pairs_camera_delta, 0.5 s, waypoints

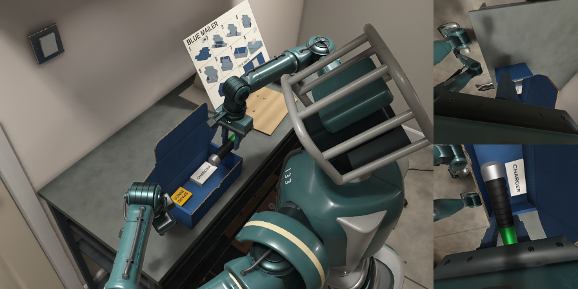R 44 -5 1220, -4 70 72, -82 -43 37, 32. L -138 192 1009, 6 39 92, -57 -74 35, 0. Base. Camera 979, 1 -71 -70

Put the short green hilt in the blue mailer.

R: position x=-76 y=+88 z=-66 grip=-4 | L: position x=+0 y=+0 z=+0 rotation rx=+0.1 ry=+0.0 rz=+0.0 | base forward=+0 left=+0 turn_left=+0.0
